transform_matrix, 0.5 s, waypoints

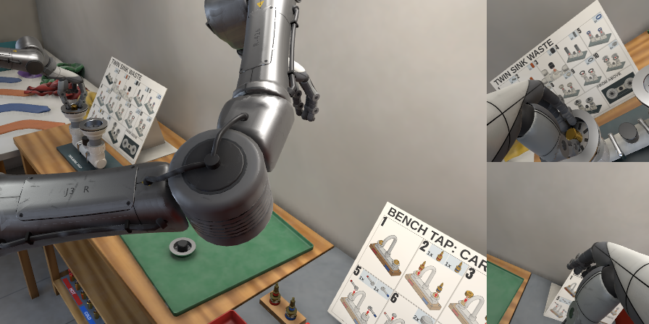R 668 -141 488, 0 0 -100, 100 0 0, 104, tips 9 -10 133, 25 112 135, 7 113 135, -11 113 131. L 405 746 192, -1 -1 -100, -95 -30 1, 21, tips 15 -32 134, 26 -70 135, 7 -69 135, -11 -43 71. Base. Camera 239 -785 843, 42 75 -51, 88 -46 5
right matrix: 0.000 1.000 -0.004 0.668 1.000 0.000 -0.001 -0.141 -0.001 -0.004 -1.000 0.488; gripper: 0.104; thumb: 0.009 -0.010 0.133; index: 0.025 0.112 0.135; middle: 0.007 0.113 0.135; ring: -0.011 0.113 0.131
left matrix: 0.305 -0.952 -0.008 0.405 -0.952 -0.305 -0.010 0.746 0.007 0.011 -1.000 0.192; gripper: 0.021; thumb: 0.015 -0.032 0.134; index: 0.026 -0.070 0.135; middle: 0.007 -0.069 0.135; ring: -0.011 -0.043 0.071
base: 0.000 0.000 0.000

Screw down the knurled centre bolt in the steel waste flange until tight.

right matrix: 0.000 1.000 -0.002 0.667 1.000 0.000 0.000 -0.140 0.000 -0.002 -1.000 0.489
left matrix: 0.573 -0.819 0.007 0.405 -0.819 -0.573 -0.004 0.747 0.007 -0.003 -1.000 0.189; gripper: 0.011; thumb: 0.016 -0.033 0.134; index: 0.026 -0.060 0.135; middle: 0.007 -0.062 0.135
